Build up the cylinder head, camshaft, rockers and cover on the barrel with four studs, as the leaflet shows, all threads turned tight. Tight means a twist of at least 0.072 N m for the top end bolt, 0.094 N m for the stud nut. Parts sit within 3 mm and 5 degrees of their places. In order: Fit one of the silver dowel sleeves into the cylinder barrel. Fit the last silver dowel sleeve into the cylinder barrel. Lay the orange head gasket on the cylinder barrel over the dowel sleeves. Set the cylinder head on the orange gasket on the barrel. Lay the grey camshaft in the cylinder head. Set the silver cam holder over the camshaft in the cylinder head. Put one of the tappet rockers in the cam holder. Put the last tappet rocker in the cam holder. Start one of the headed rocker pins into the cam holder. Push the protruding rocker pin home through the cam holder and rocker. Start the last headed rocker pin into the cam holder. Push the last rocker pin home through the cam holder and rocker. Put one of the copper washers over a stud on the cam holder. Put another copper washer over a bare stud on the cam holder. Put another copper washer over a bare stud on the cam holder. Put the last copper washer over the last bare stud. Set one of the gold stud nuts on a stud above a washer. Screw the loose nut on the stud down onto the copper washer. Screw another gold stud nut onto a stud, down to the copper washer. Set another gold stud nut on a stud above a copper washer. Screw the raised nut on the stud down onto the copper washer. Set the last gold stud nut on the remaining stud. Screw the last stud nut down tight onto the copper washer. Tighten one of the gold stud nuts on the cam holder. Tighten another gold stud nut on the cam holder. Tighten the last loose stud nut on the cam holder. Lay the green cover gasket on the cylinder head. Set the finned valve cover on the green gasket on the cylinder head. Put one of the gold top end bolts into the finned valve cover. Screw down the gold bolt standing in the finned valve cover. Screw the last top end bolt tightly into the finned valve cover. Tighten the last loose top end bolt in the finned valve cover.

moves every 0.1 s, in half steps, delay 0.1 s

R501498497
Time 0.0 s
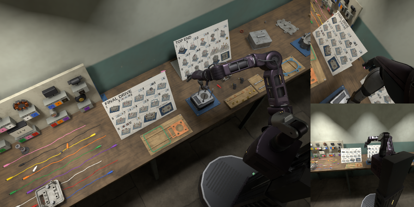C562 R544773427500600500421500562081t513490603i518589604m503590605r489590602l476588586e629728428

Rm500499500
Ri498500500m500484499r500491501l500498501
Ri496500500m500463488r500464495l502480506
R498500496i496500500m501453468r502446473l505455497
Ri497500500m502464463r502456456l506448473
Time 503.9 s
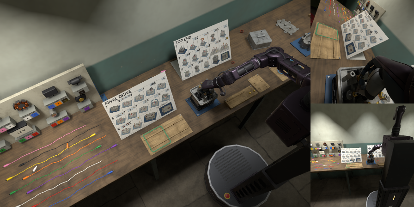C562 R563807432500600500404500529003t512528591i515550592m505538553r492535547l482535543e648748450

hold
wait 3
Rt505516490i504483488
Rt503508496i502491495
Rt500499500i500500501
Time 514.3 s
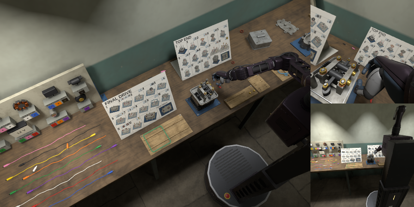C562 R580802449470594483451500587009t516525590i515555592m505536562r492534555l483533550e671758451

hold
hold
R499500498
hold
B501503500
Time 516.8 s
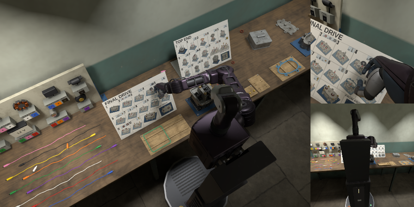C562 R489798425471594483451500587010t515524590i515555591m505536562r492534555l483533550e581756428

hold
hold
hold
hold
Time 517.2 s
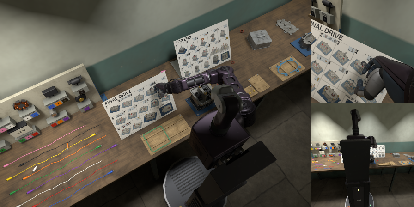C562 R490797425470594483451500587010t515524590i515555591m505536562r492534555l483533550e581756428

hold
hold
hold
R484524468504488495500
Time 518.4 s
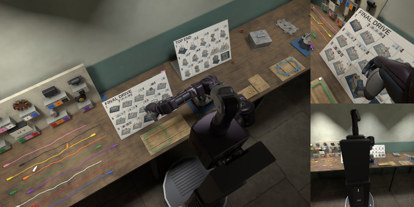C562 R477819400488599490425498566010t515524590i515555591m505536562r492534555l483533550e560766419

R464560429511472490500
R464558431512474489500
R467554431511476490500e453528439
R478532457506484495500e476522458
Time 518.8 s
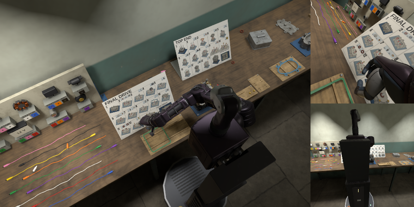C562 R469833385498600497413499549010t514524590i515555591m505536562r492534555l483533550e548771408

hold
R502500499
hold
hold
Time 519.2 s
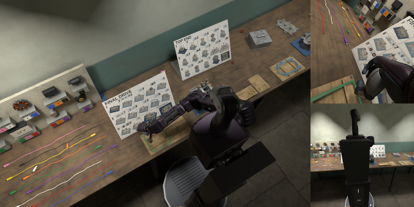C562 R466837380500600500409500542010t514524590i515555591m505536562r492534555l483533550e545774403

hold
R498524501e509522482
R496546505501502502500e515542463
R497548504e516542460
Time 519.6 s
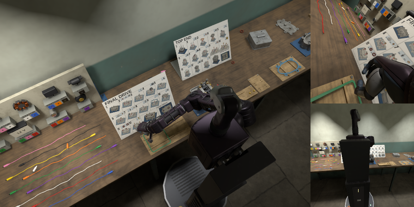C562 R466839380500600500409500542010t514524590i515555591m505536562r492534555l483533550e546776401

R499540503e511532465
R500532500e507522474
R500522500e503516480
R502512499
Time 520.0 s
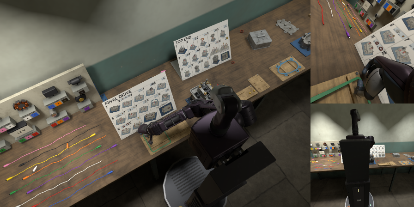C562 R466848381500600500410500543010t515524590i515555591m505536562r492534555l483533550e548783394

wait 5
R500500500
hold
hold
Rt500505500i500495500
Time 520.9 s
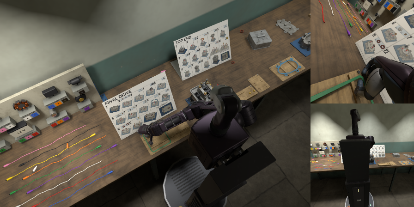C562 R466849381499600500410499543010t514524590i515555591m505536562r492534555l483533550e549784392

hold
hold
Ri501495500
Ri501495500
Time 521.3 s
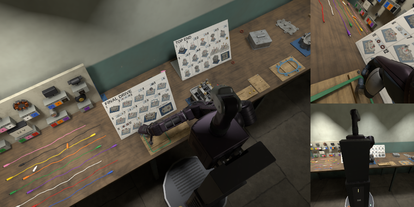C562 R466849381499600500410499543003t515528590i515550592m505536562r492534555l483533550e549784393

Rt500501500i501495500
Rt500503500i500495500
Rt500504500i500496500
Rt500502500i499500500
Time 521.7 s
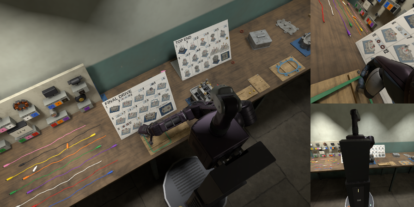C562 R466849381499600500410499543000t514530591i516545592m505536562r492534555l483533550e549784393

R500500500t501501499i501497498m500500499
Rt501503497i501495496m500500498r500500498l500500498
Rm500500497
Rt500504498m500500497r500500498l500500498
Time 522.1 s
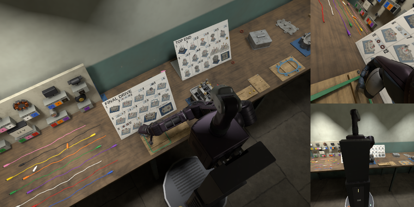C562 R466849381499600500410499543000t515530590i516544592m505536561r492534554l482533549e549784393

Ri501495498m500500497r500500498l500500498
Rm500500497r500500498
Rr500500498l500500498
hold
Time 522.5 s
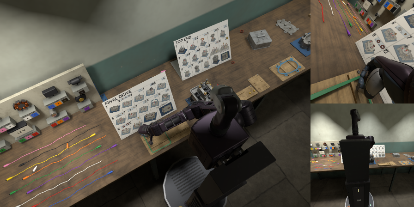C562 R466849381499600500410499543000t515530590i516544592m505537557r492534552l482533547e549784393

Rm500501498r500500498l500501499
R499498498
R500490500
R500478500
R499468498r500501499l500500499
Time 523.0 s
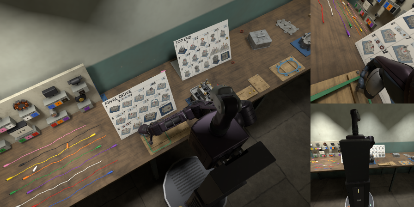C562 R466848382499600500410499543000t515530590i516544592m505538555r492534550l482534545e549784393

R499466498
R500476500
hold
hold
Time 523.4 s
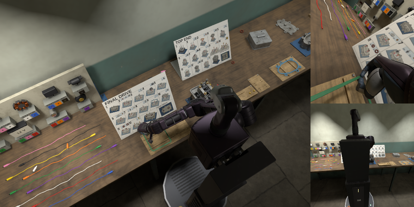C562 R466842382499600500410499543000t515530590i516544592m505538555r492535549l482534544e549783396

hold
R502472499
R505442502
R523436519
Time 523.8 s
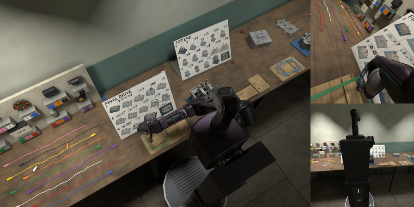C562 R466838382499600500410499543000t515530590i516544592m505538555r492535549l482534544e550782397

R543442536499500498500e537478555
R559452549e552474561
R565456557
R568458558
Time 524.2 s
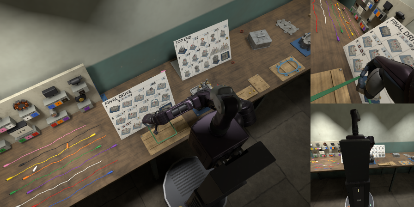C562 R476826390500600500410500543000t515530590i516544592m505538555r492535549l482534544e558778407

R568460558501500497500
R569460557
R567460556e573460541
R567460556e574456539
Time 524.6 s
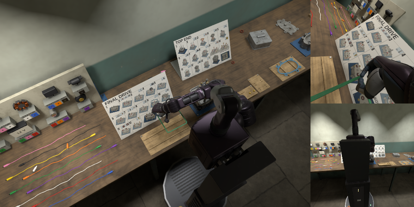C562 R492817403500600500410500543000t515530590i516544592m505538555r492535549l482534544e574772418

R565460557e575454532
R565460557501498497500
R567462556
R568466558
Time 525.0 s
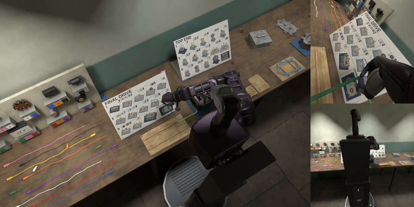C562 R506808416501600501409501542000t515530590i516544592m505538555r492535549l482534544e590762425

R570468558
R570474558
R571480560
R572488562501500497500
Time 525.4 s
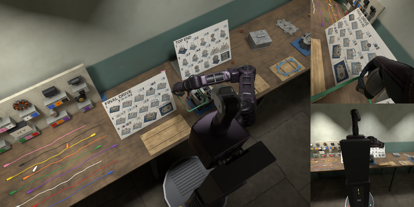C562 R522802429501600501409501542000t515530590i516544592m505538555r492535549l482534544e608752425

R575494563
R572496562
R568498558e549464482
R543498536502500499500
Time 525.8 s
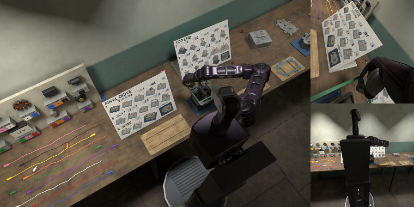C562 R538801443502600501409502542000t515530590i516544592m505538555r492535549l482534544e622745421

hold
hold
R496500497
hold
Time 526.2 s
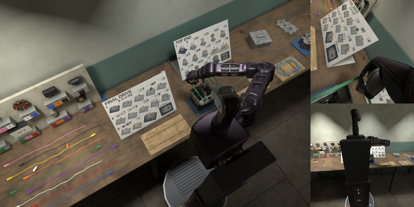C562 R542800446502600502409502542000t514530590i516544592m505538555r492535549l482534544e625741420

hold
R500518500
R499534503
R498538501501500502500
R497536499502500504500
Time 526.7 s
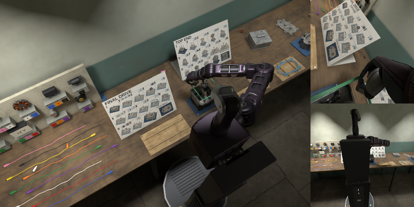C562 R542804447503600501409502542000t514530590i516544592m505538555r492535549l482534544e625743420

R499534498502500504500
R501532497502500504500
R499520498
hold
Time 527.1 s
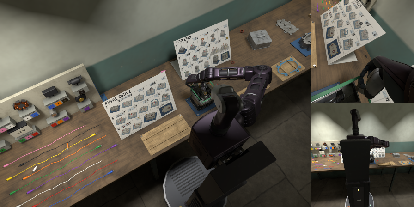C562 R542812447500600502409499542000t514530590i516544592m505538555r492535549l482534544e624747419

hold
hold
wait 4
R498506496499500503500
R498514496501500506500
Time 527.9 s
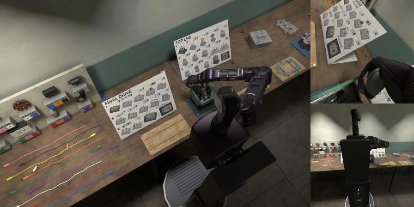C562 R542813447500600503409498542000t514530590i516544592m505538555r492535549l482534544e624747419

R499518498503500505500
R499516498503500505500
hold
hold
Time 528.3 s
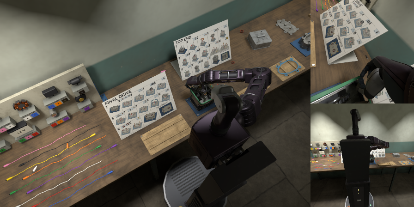C562 R542816447496600504409494542000t514530590i516544592m505538555r492535549l482534544e624749418

R499500498
hold
hold
hold
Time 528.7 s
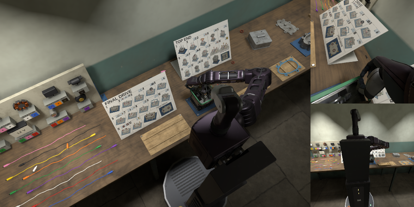C562 R542817447495600504409494542000t515530590i516544592m506538555r492535549l481534544e625749418

hold
hold
hold
hold
hold
